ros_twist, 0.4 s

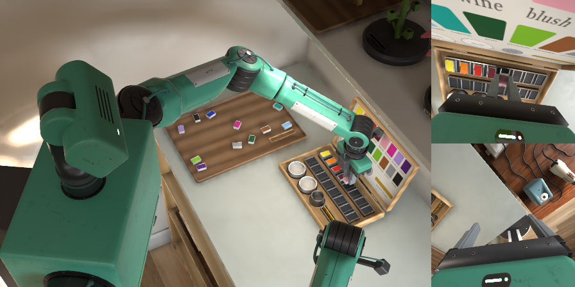R 541 50 237, 0 0 -100, 0 -100 0, 110. L 615 506 55, 1 -1 -100, 54 -84 1, 18. Camera 400 -592 1509, -11 63 -77, 99 12 -4

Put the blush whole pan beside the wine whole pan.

right_twist: {linear: {x: -0.001, y: 0.000, z: 0.000}, angular: {x: 0.00, y: 0.00, z: 0.00}}
right_gripper: {position: 0.110}
left_twist: {linear: {x: 0.005, y: -0.001, z: -0.015}, angular: {x: 0.00, y: 0.01, z: -0.02}}
left_gripper: {position: 0.000}
